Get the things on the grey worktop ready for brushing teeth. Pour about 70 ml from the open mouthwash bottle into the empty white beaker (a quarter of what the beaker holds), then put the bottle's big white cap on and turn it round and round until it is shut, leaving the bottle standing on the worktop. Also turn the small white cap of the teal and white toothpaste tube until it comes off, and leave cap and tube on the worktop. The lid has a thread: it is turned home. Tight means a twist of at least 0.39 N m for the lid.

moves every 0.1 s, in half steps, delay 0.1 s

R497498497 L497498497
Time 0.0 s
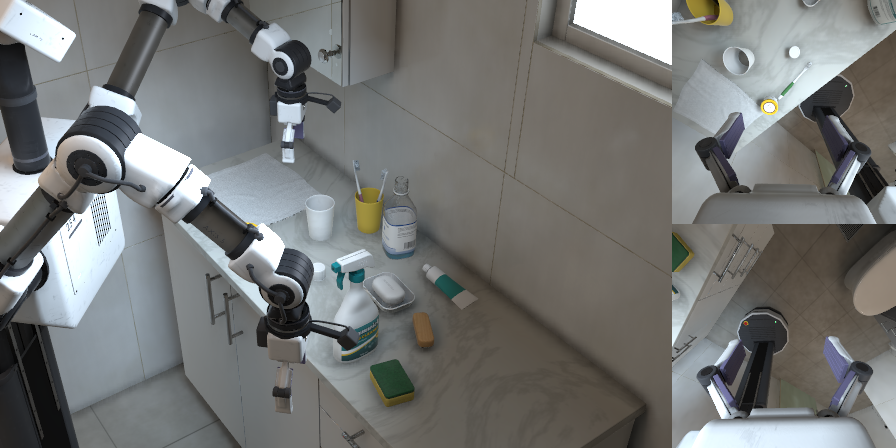C536 R482750491500600500482500402096e419648502 L476750669500600500482500402096e412664703

L503498484493494502500
L512496461481484505500
L522494443472478505500
L530490436471474504500
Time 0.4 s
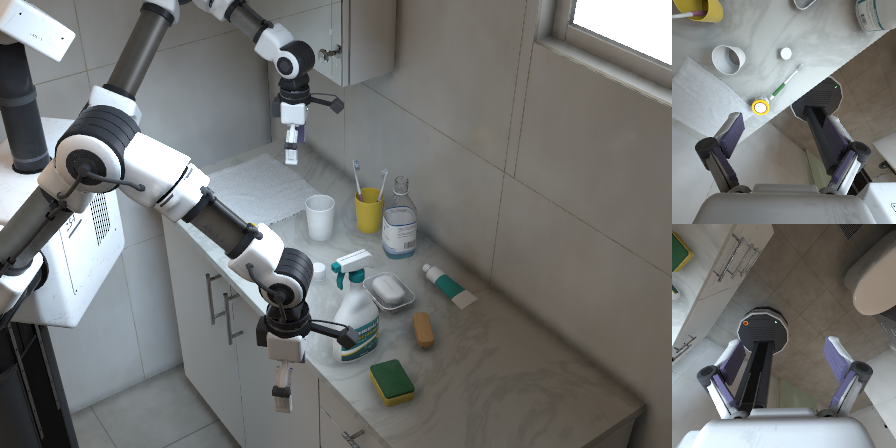C536 R481750491500600500482500402096e419648502 L478750664498600492489491401096e414662701

L537490437471472504500
L544488438470470501500
L551488438471470497500
L560486441471470494500
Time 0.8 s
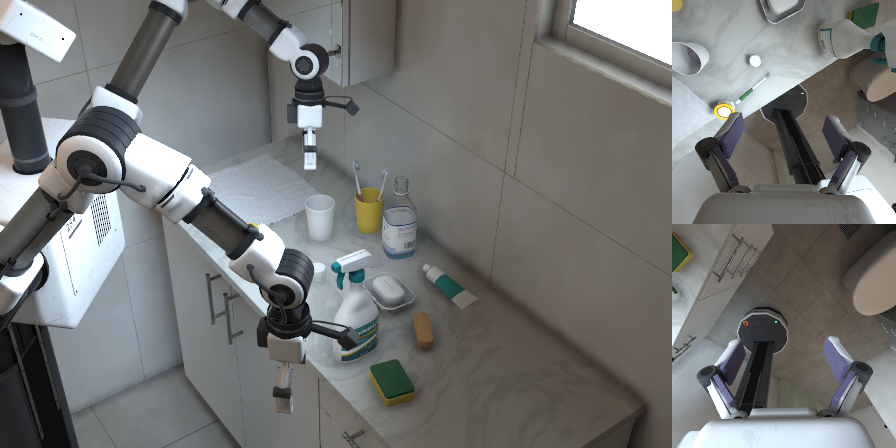C536 R482750491500600500482500402096e419648502 L485748653498597475506475403096e421657692

L567486441474468491500
L574486445475468487500
R497500497 L581486450477468484500
L585486457478468482500
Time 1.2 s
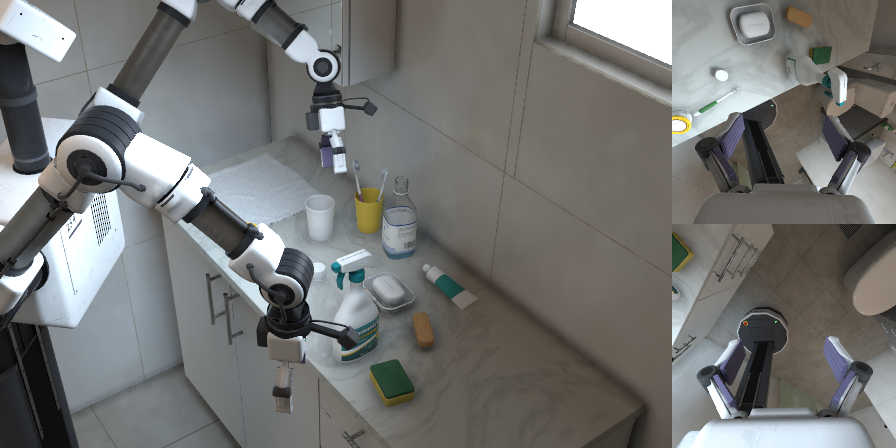C536 R482750491500600500482500402096e419648502 L501746641512590458526457414096e429655683

L589488465481468479500
L591490472486468476500
L592492480490466474500
L590494489493466474500
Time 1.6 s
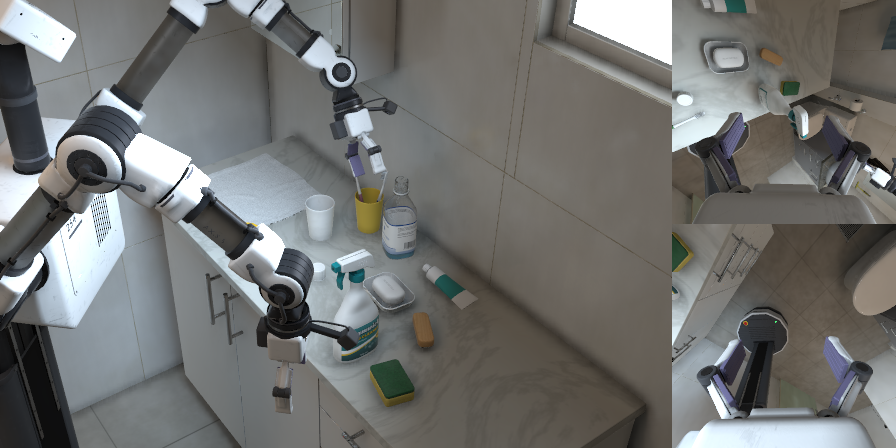C536 R482750491500600500482500402096e419648502 L520744634533583454537444426096e436655674

L585496498496466473500
L581498505500466474500
L575500513505464475500
L571500520508464478500
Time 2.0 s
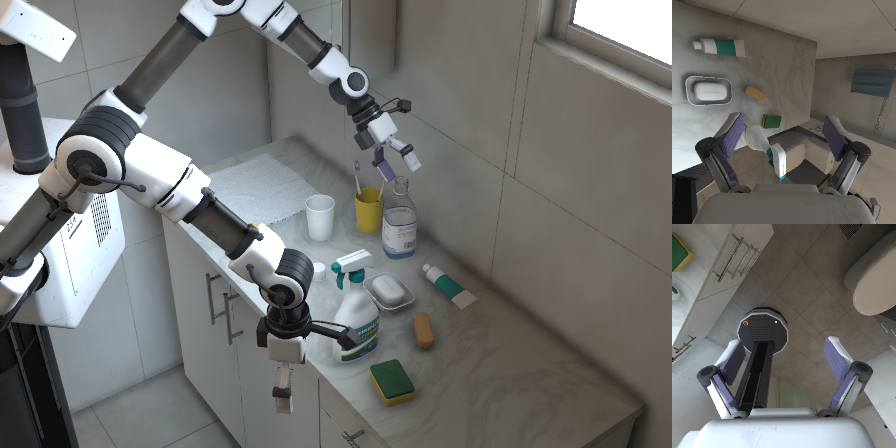C536 R482750491500600500482500402096e419648502 L537744634555575463543437436096e443656666

L562504526513466482500
L553506531514466483500
L544506534516466484500
L538510539519464487500
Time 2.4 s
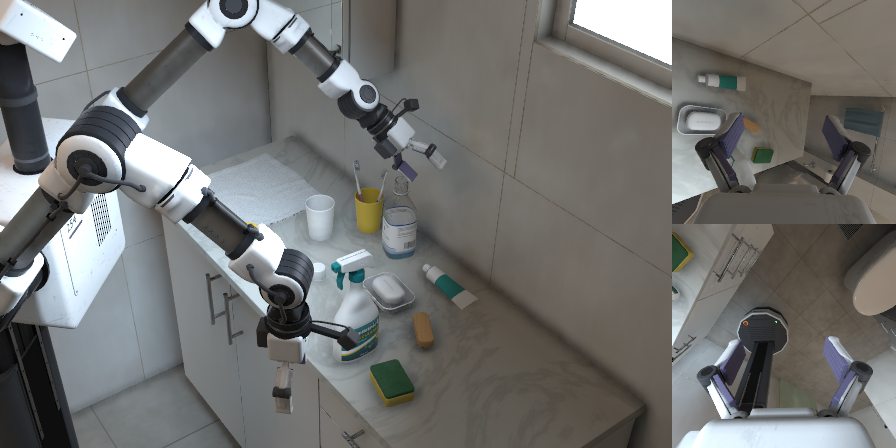C536 R482750491500600500482500402096e419648502 L549746638568570481549436441096e449659658

L528516541522464492500
L520520542524464496500
L511524543524466499500
L502526541524466502500
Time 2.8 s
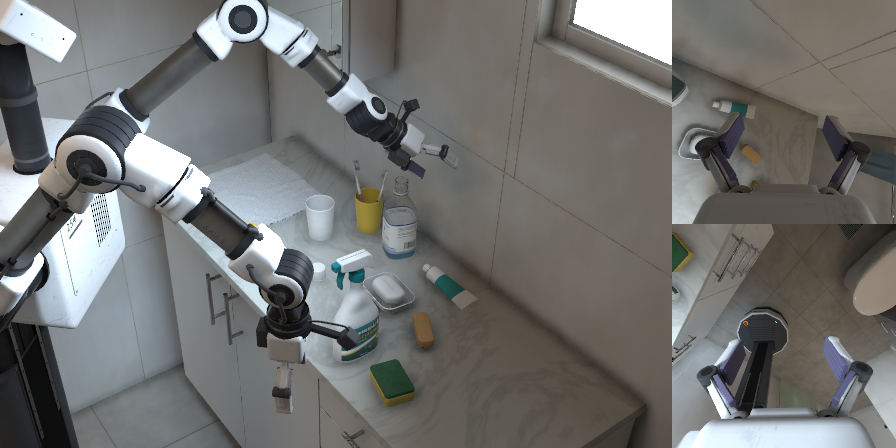C536 R481750491500600500482500402096e419648502 L555749647574567507559441446096e454662651

L495528540525466505500
L489530538523466506500
L482532537524466509500
L478534533524466512500
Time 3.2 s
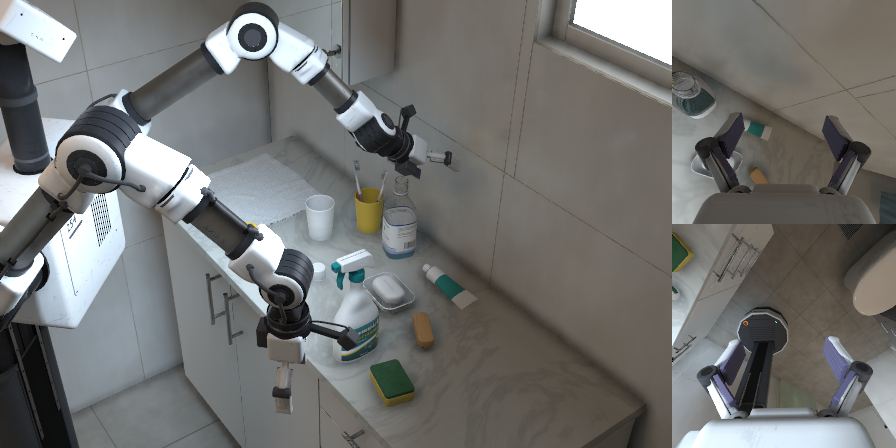C536 R482750491500600500482500402096e419648502 L556756656566566537574452453096e459668644

L473536529524468515500
L470538527523468516500
L466542522522468518500
L463544516520468519500
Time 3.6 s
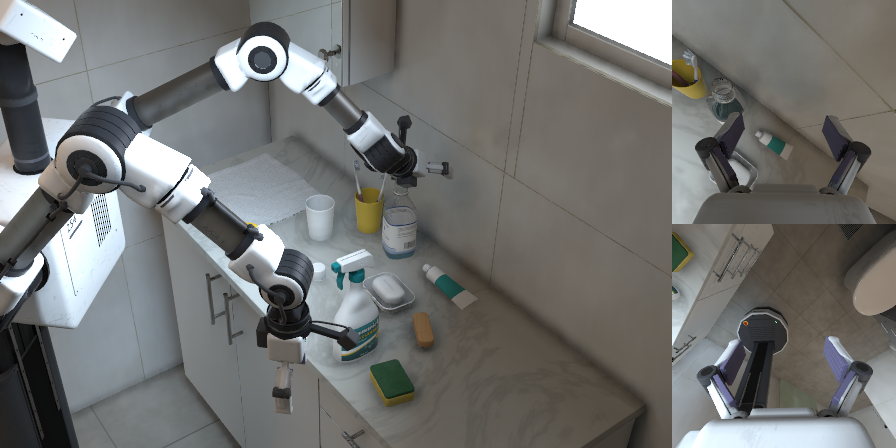C536 R482750491500600500482500402096e419648502 L552763661551565557586465463096e464675637

L464550515519468521500
L467556514519468521500
L470564511517470520500
L469570506516470521500
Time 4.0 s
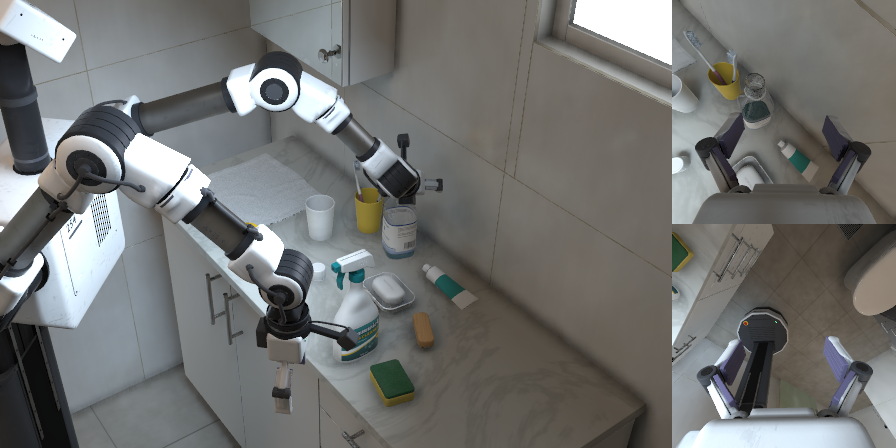C536 R481750491500600500482500402096e419648502 L545775665524561575597484482096e470688631

L467572502515472520500
L466570497513474519500
L474552497510482513500
L486524498
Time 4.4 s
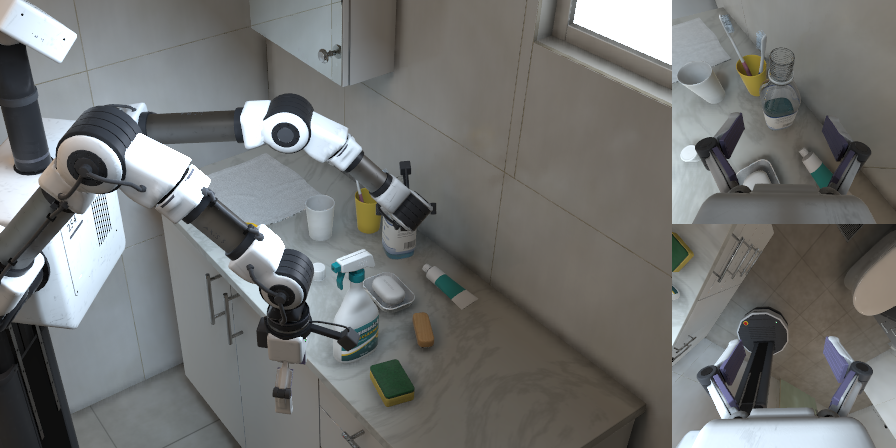C536 R482750491500600500482500402096e419648502 L539789665501555583600499500096e475708626

hold
hold
hold
L497498500
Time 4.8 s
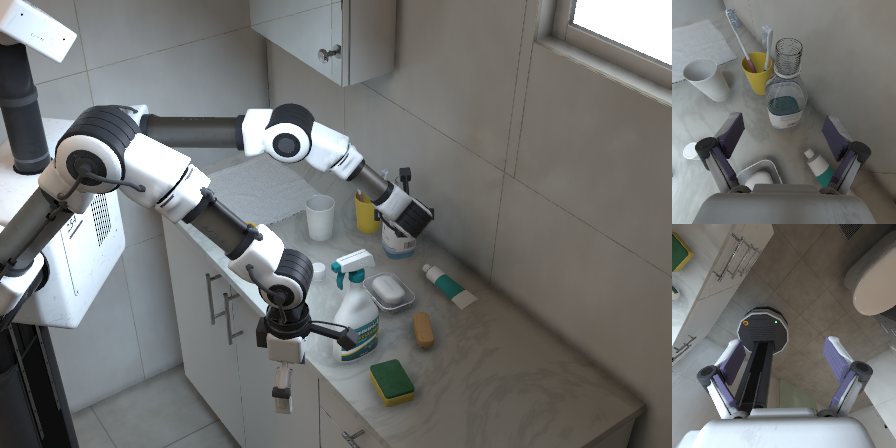C536 R481750491500600500482500402096e419648502 L538791665499554584600500501096e475713626

L497498500500498500500
hold
hold
L498510512
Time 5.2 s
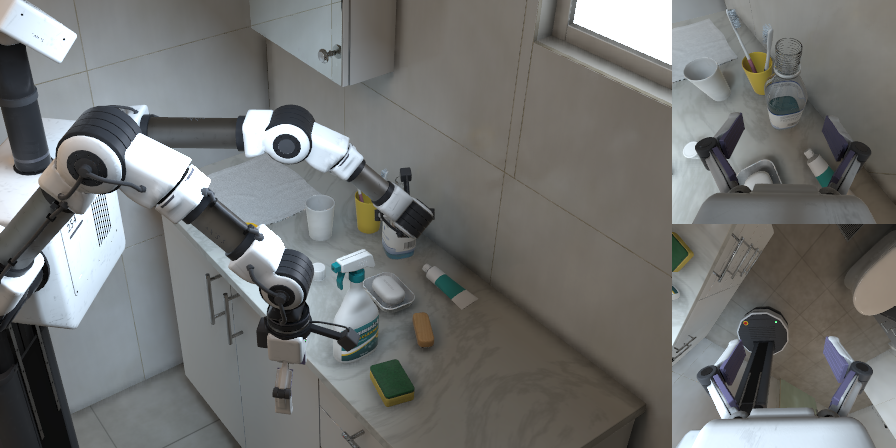C536 R482750491500600500482500402096e419648502 L538791665498554584600500502096e475714626

L501526524
L501542540
L502548548498502499500
L501548552
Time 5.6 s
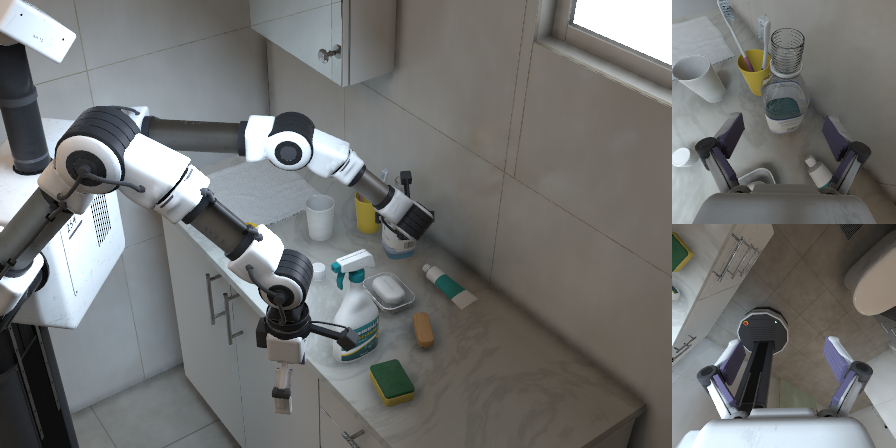C536 R481750491500600500482500402096e419648502 L539797670498554584600500503096e476719628

L499542551
L496532546
L494522542
L493512536
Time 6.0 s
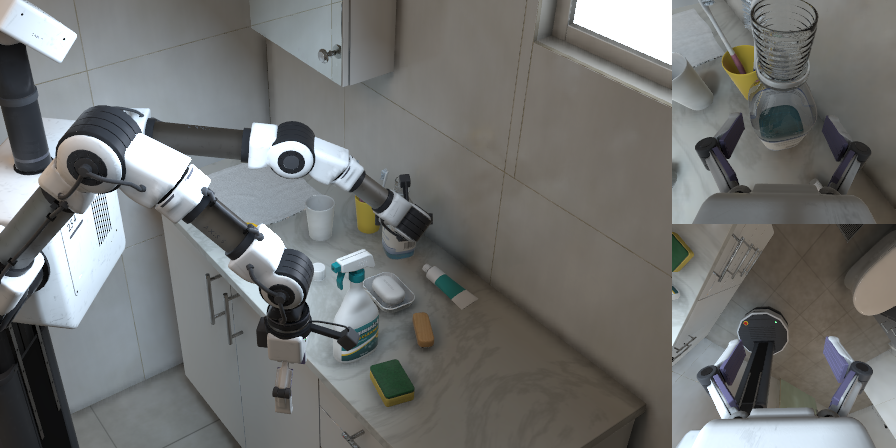C536 R482750491500600500482500402096e419648502 L539805680498555584600500502096e476728634

L496504530
L496500517
hold
hold
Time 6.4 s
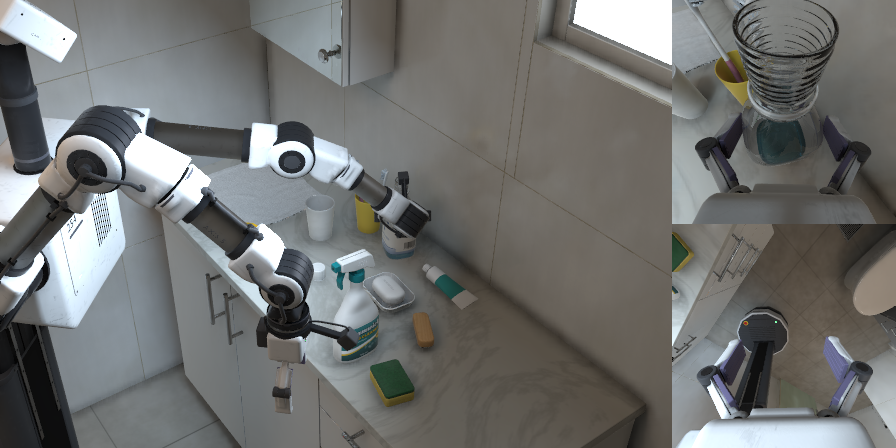C536 R482750491500600500482500402096e419648502 L539807686499555584600500502096e476730638

L496496499500500500462
hold
hold
L496498499
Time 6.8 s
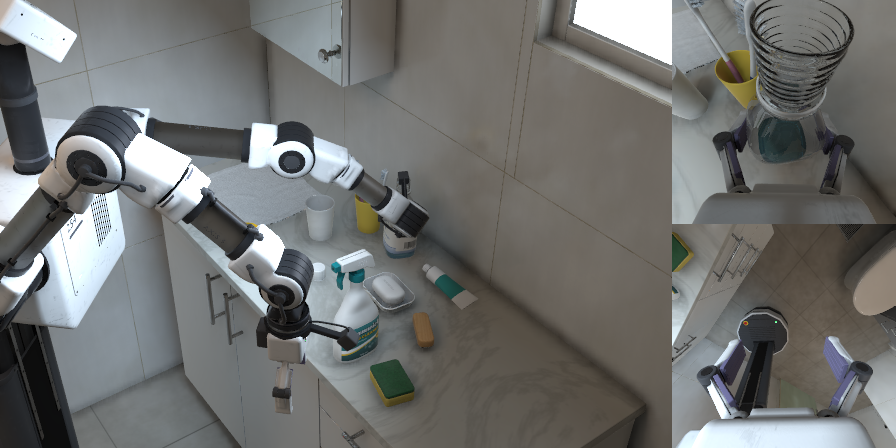C536 R481750491500600500482500402096e419648502 L539807686499555584600500502076e476730638

hold
hold
hold
L496478499
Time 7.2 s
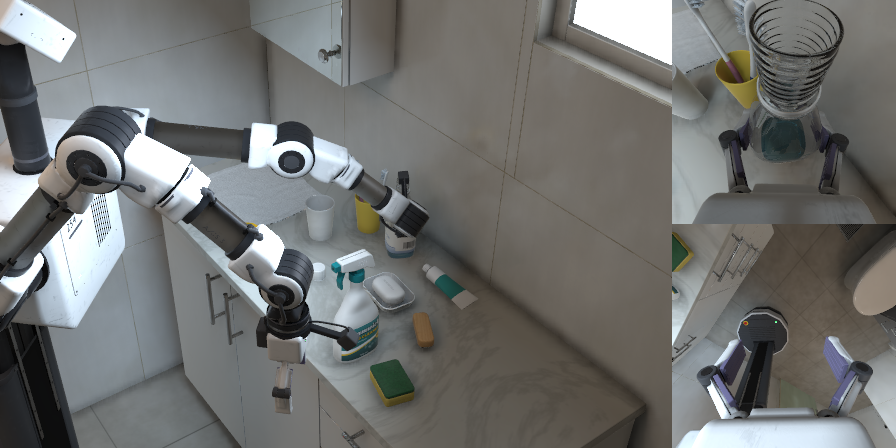C536 R481750491500600500482500402096e419648502 L539807686499555584600500502070e476730638

L496452499501502498500
L499422502499508492500
L497406500497516487500
L488406498493524484500
